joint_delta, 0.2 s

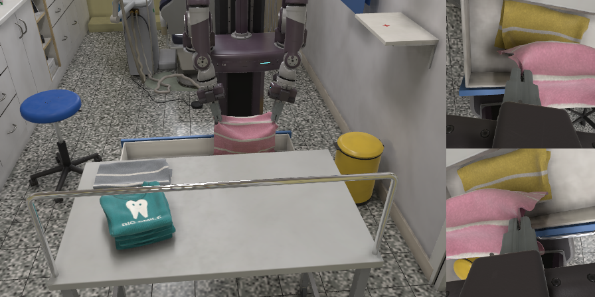R joints 0 -2 64 104 86 13 -78, 361 -138 886, 22 23 -95, -9 -96 -26, 3. L joints -11 10 52 104 87 13 -77, 379 73 886, 18 -27 -95, -9 -96 26, 3. Torso joints 727. Base. Camera 1737 -233 1696, -82 7 -57, 9 100 -1

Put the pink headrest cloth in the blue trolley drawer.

R499522515462505499496497 L505523509468501500495497
